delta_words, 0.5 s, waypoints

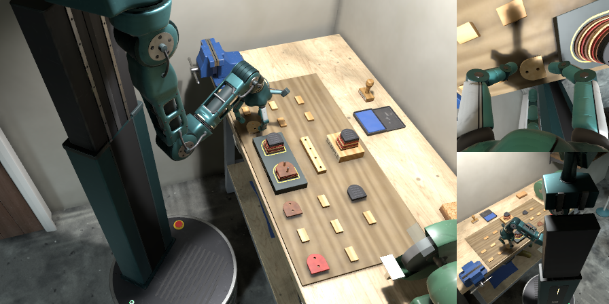R 75 965 993, 0 100 0, -54 0 -84, 61, tips 0 -39 152, 33 19 152, -34 20 152. Base. Camera 1870, -1 75 66, 100 1 0

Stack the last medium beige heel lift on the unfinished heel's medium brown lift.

R down 14 tipaway 0 close 2t500502500i499499500m502499500 B500500500
